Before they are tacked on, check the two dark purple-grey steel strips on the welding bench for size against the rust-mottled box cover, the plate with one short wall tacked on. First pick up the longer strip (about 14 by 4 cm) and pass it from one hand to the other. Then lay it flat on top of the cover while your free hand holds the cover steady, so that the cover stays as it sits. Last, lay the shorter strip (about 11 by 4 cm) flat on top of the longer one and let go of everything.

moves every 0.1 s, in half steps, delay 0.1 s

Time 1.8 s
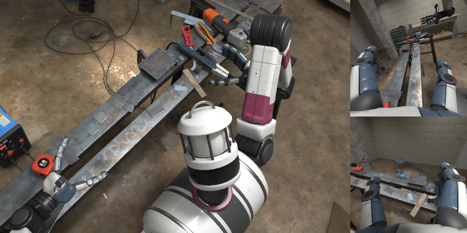C558 R562758469407507537536490593126t500425645i523574647m500574647r477574647e582683439 L455759371550508586580534451126t500576645i523426647m500426647r477426647e434729245

hold
R498508500 L500508500e498512500
R498524502500500498500e488526512 L498526502500500498500e494534499
R496540503498500498500e479544519 L496542503e490556497
R496546503e475552524 L496546503e491564495
R500538500e475552522 L498538500e493564491
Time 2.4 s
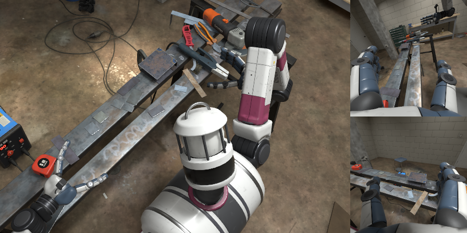C558 R562764469407508537536491593126t500425645i523574647m500574647r477574647e580688442 L454765371550508586580533451126t500576645i523426647m500426647r477426647e432736245

R504520497502500502500e480538517 L504518497500500502500e497548490
R504504497 L504502497
L504496497
hold
hold
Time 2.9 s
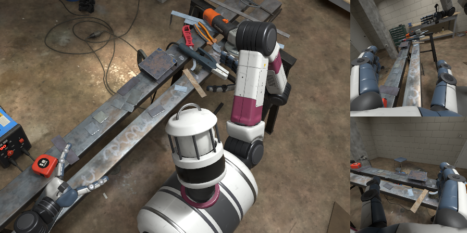C558 R563768469407507537536490593126t500425645i523574647m500574647r477574647e576695445 L455768371550508586580534451126t500576645i523426647m500426647r477426647e432745243

hold
Ri500501499r500501499
Ri500508497r500508497
R500500500i500517492r500517492 L500500500
Ri500524486r500524486
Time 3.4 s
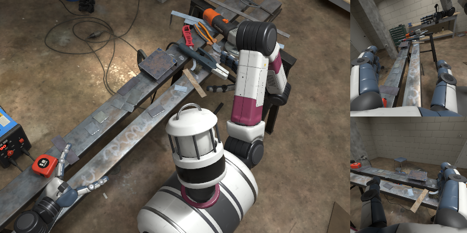C558 R563768469407507537536490593126t500425645i523578645m500574647r477578645e576695445 L455769371550508586580534451126t500576645i523426647m500426647r477426647e432745243

Ri500519487r500519487
Ri500514489r500514489
hold
hold
hold
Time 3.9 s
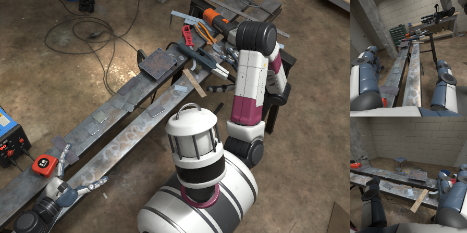C558 R562768469407507537536490593126t500424645i523602630m500574647r477602630e576695445 L455769371550508586580534451126t500576645i523426647m500426647r477426647e432745243

R498500500496494503500t500507500m500494500 L495504507498492500500t500493500i500507500m500507500r500507500
R496500503491488505500t500512500m500488500 L490510514496484501500t500488500i500512500m500512500r500512500
R494500503487482506500t500511500m500489500 L481516525494474499500t500488500i500512500m500512500r500512500
R492500501483476508500t500510499m500490499e519502503 L475520534489468495500t500490500i500511500m500511500r500511500
R490500503481474509500t500508499m500489499e534500499 L469522537485468492500t500493500i500511500m500511500r500511500
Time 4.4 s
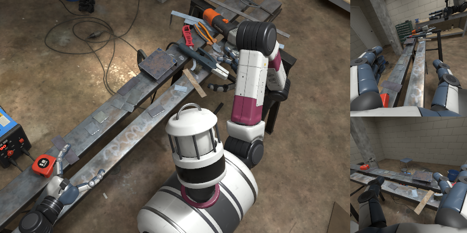C558 R561768469404506526526498596109t500435645i523602629m500562647r477602629e576696446 L452771375537511592587532461108t500564645i523438647m500438647r477438647e431746244

R490500503483474508500t500506500m500489500e527504502 L471522538484468490500t500494500i500511500m500511500r500511500
R488502504483474507500t500506500m500488500e512512510 L471522538482468488500t500494500i500511500m500511500r500511500
R484502502483474507500t500506500m500487497 L469524537482470488500t500493500i500511500m500511500r500511500
R482500503483474508500t500508500m500488493 L471520535482470488500t500492499i500511500m500511500r500511500
R482500503483476508500t500509500m500487487 L474520532480470487500t500491499i500511500m500511500r500511500
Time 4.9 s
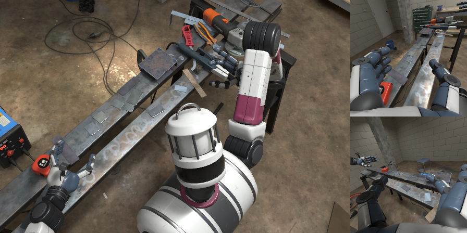C558 R558768469400501501501516599082t500444645i523602629m500544645r477602629e581698448 L443777385513524596597518483084t500556646i523454647m500454647r477454647e427749250

R480502503483476507500t500509500m500490487e506518515 L474520532480472487500t500491500i500512500m500512500r500512500
R476500503483474507500t500509497m500496493e512516512 L474520532480472487500t500490500i500512500m500512500r500512500
R474500502483474508500t500509493m500498495e516516512 L476518532480472487500t500490500i500511500m500511500r500511500
R474500502483474508500t500509490m500499498e514518514 L478518529478474485500t500490500i500506500m500506500r500506500
R472502502483474507500t500510487e512522516 L480518529478474487500t500489500i500504500m500504500r500504500
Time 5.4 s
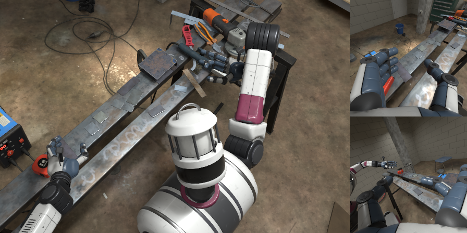C558 R552768469403492478476530592057t500457642i523602629m500532631r477602629e583703452 L436783394493541591600505506055t500543645i523470647m500470647r477470647e421747263

R468500503483474507500t500505493e510522517 L482518527478474487500t500488500
R464500501483474507500t500503495e508524517 L483520525476474487500t500499500
R460500502485474506500t500501497e507526517 L483518523476474487500t500492498i500506499m500506499r500506499
R456502502485474506500t500502497e503530520 L485518520476474487500t500496500i500501500m500501500r500501500
R452502503485474506500t500501502i500499501m500495499r500499501e501534522 L485516520476476487500t500492498i500503499m500503499r500503499
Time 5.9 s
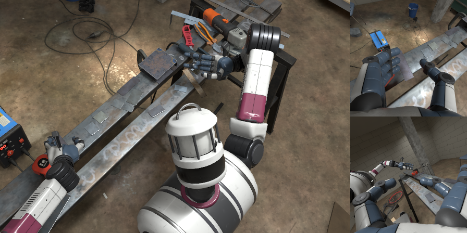C558 R542768470412481456452541577048t500466630i523602629m500531631r477602629e586709456 L431789400479561576596496529040t500533645i523475647m500475647r477475647e418739280

R448502501485472506500t500500502i500501500m500499500r500501500e509536521 L487516520476476487500t500485496i500506498m500506498r500506498
R441502500485472506500t500501501i500500501m500498500r500500501e517542522 L488518518476476485500t500498500i500498500m500498500r500498500
R429500500486472504500t500501498m500502501e514548524 L490518516476476487500
R419498501488474500500e497546523 L490516514476476487500
R411498501493478495500i500501499m500502500r500501499e464534519 L492518513476476487500
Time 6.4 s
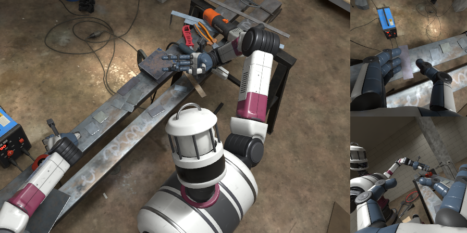C558 R526767469428469438431547555045t500467630i523602630m500530631r477602630e588720463 L428794404473579555586494551033t500526644i523475646m500475646r477475646e419731296

R409500501497484490500i500501499r500501499 L492518513476476487500
R425498499502492488500 L493512509478480489500
R447498497506502487500 L497510505482484490500
R469498498507506489500 L499508504489490493500
R486500500505506491500 L499506504492494497500
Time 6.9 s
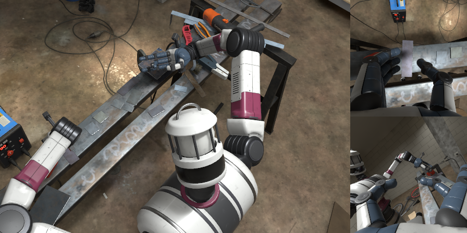C558 R507767469431476431432554549046t500467629i523603629m500531631r477603629e576722464 L426798406474591533574496567036t500528645i523474646m500474646r477474646e423728311

L500504502
R498500500 L500500500
hold
hold
L498504502493500495500
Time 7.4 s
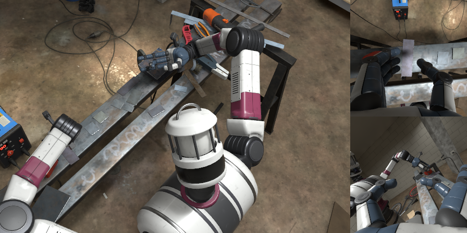C558 R506767470430478432434555551046t500467629i523603629m500531631r477603629e575721464 L426798407474591531574498568036t500528645i523474646m500474646r477474646e423728313

L495508507486498488500
L490516514479498483500
L484524518475500479500
L483534521472502476500
L485538520472500476500
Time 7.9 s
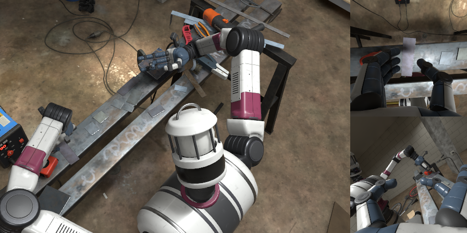C558 R506767470430478432434555551046t500467629i523603629m500531631r477603629e575721464 L424803409487598515573499568036t500528645i523474646m500474646r477474646e424732321

L488536516479500481500
L492532511486500488500
L493528507493500495500
L497526505
L498520502
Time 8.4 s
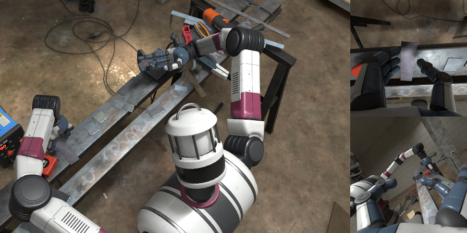C558 R506767470430478432434555551046t500467629i523603629m500531631r477603629e575721464 L421811412500600500573499568036t500528645i523474646m500474646r477474646e428741333

L498514500
L498510500500500500500
L500508500
L500506500
L500504500
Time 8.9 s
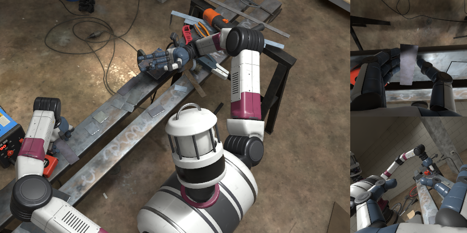C558 R506767470430478432434555551046t500467629i523603629m500531631r477603629e575721464 L421815413500600500573500568036t500528645i523474646m500474646r477474646e428743334

hold
L500504500
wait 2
Lt500496500i500505500m500504500r500504500
hold
Lt500496500
Lt500496500i500500501m500504500r500504500
Lt500496500i500499500m500504500r500504500
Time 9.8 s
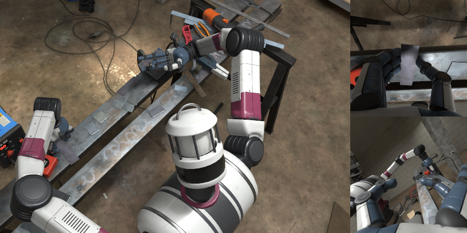C558 R506767470430478432434555551046t500467629i523603629m500531631r477603629e575721464 L421815412500600500573500568030t500525645i523477647m500477646r477476646e428743334

Lt500496500m500504500r500504500
Lt500496500m500499500r500499500
Lt500496500
Lt500496500
Lt500495500
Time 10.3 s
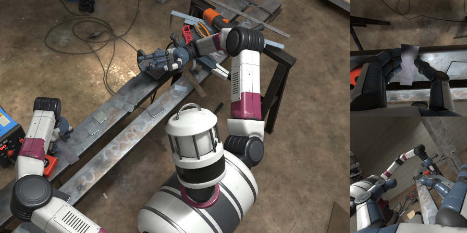C558 R506767470430478432434555551046t500467629i523603629m500531631r477603629e575721464 L421815413500600500573500568026t500521645i523476647m500477646r477477646e428743334

R500500500
Lt500495500
Lt500495500
Lt500495500
Lt500495500
Lt500498499i500501500m500501500r500501500
Lt500494497i500504499m500503499r500503499
Lt500489495i500507499m500506499r500506499
Lt500487494i500507498m500507498r500507498
hold
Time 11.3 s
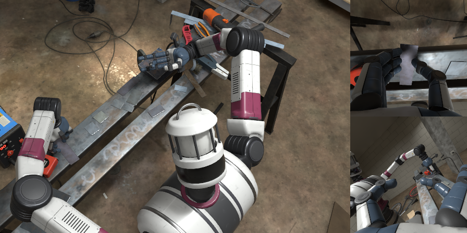C558 R507767470430478432434555551046t500467629i523603629m500531631r477603629e575721464 L422814413500600501573499568019t500515645i523478646m500478646r477478646e428743334

hold
L498502498
L498498498
L500490498
L502482500
L505472503
L509466507
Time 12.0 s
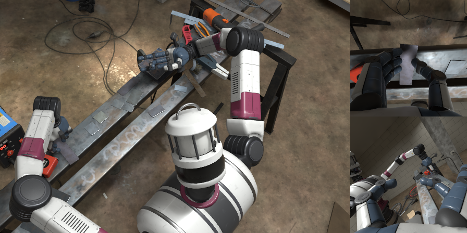C558 R506767470430478432434555551046t500467629i523603629m500531631r477603629e576721464 L422812412500600500573500568019t500515645i523478646m500478646r477478646e428741334

L518458510504500499500
L524452511512498500500
L528448510522498501500
L532450512531498502500
L535452515535498503500
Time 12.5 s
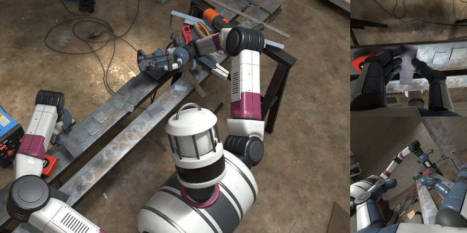C558 R506767470430478432434555551046t500467629i523603629m500531631r477603629e575721464 L426801415499600509573494569019t500515645i523478646m500478646r477478646e427735330

L539454517537500503500
L543456516537502503500
L543456518537504503500
L545460520535506503500
L548464521535508501500
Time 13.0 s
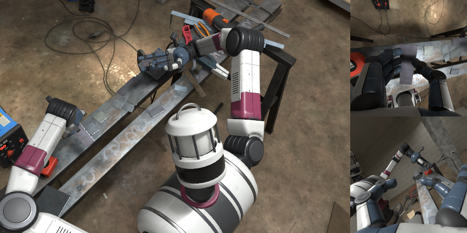C558 R506767470430478432434555551046t500467629i523603629m500531631r477603629e575721464 L438788421496589545574472561019t500515644i523478646m500478646r477478646e424729317

L550466523536510501500
L550468523536512501500e491510481
L552468523535512501500e492514487
L550472525535512501500
L550472527535514501500
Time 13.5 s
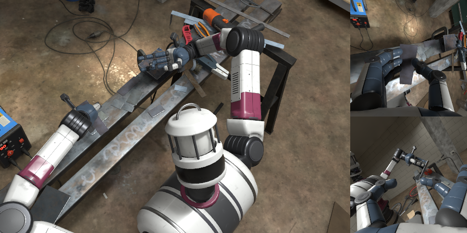C558 R506767470430478432434555551046t500467629i523603629m500531631r477603629e575721464 L450779427500573569579458545019t500515644i523478646m500478646r477478646e422730313

L550476525532516499500
L548476527532516499500
L548478527534518499500
L548480527534518497500
L546482528532518495500
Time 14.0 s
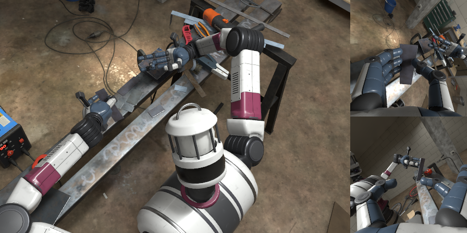C558 R506767470430478432434555551046t500467629i523603629m500531631r477603629e575721464 L464772434511549587583448518019t500515644i523478646m500478646r477478646e420737314

L542482528532518495500
L540484529532520495500
R495500493 L540484529532520495500
R490502485 L540486529531520493500
R487504478 L536486527531520492500
